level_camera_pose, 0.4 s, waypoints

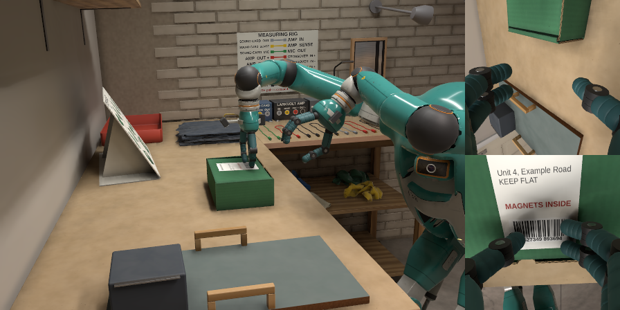R 39 364 1252, 0 100 0, -15 0 99, 34, tips 0 -26 145, 12 25 146, -12 26 146. L 155 292 1103, -72 68 -11, 67 73 10, 59, tips 0 38 145, 12 -37 147, -12 -37 147. Base. Camera 455, -1 27 96, 100 3 0
R510591563500600500485500599034t500500500i500500500m500500500 L539573526428568489567573510059t500500500i500500500m500500500 B500500500

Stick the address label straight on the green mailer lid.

R501590561500600500485501599035
